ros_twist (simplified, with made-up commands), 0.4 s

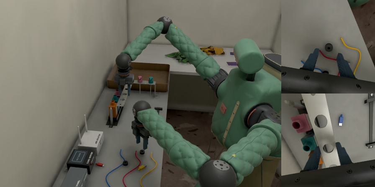R 661 -326 158, -1 1 -100, -92 40 1, 41. L 649 40 62, 0 0 -100, -39 92 0, 47. Camera 916 1032 948, -22 -84 -50, -97 25 0

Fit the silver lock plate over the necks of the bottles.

right_twist: {linear: {x: 0.116, y: -0.060, z: -0.003}, angular: {x: -0.01, y: -0.01, z: 0.05}}
right_gripper: {position: 0.001}
left_twist: {linear: {x: 0.001, y: 0.000, z: -0.001}, angular: {x: 0.00, y: 0.00, z: 0.00}}
left_gripper: {position: 0.047}
